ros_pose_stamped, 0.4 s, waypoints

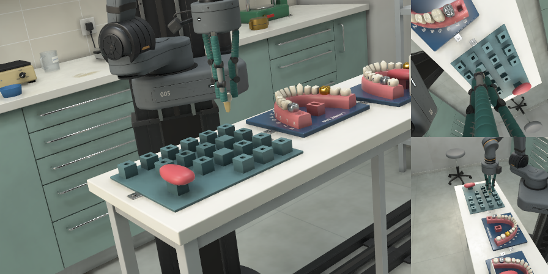R 342 100 98, 0 -1 -100, 80 60 -1, 23. Base. Camera 1458 -62 390, -94 9 -32, 14 98 -14
pose: {position: {x: 0.3421, y: 0.0999, z: 0.0978}, orientation: {x: 0.445, y: 0.895, z: -0.006, w: 0.002}}
gripper: {position: 0.0231}
base: {forward: 0.0000, left: 0.0000, turn_left: 0.000}

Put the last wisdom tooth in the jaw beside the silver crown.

pose: {position: {x: 0.3144, y: 0.2432, z: 0.0940}, orientation: {x: 0.217, y: 0.976, z: -0.004, w: 0.002}}
gripper: {position: 0.0181}
